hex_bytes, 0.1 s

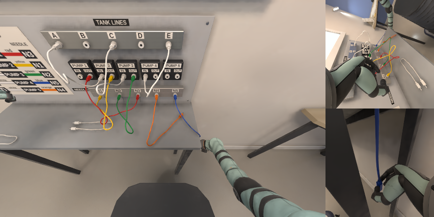R 158 766 282, -64 70 -31, -44 0 90, 5, tips 15 26 91, 15 50 92, 6 37 63. L -442 221 209, -12 88 46, -97 0 -26, 12, tips 15 -22 91, 15 -57 92, 5 -36 62. Base. Head 0 43. Camera 1368, 0 77 64, 100 0 0

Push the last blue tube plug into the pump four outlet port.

800800800800800800F968068187EA8017F17DF800800800800800800800800800D7E800800800800800800800800800800800800800800
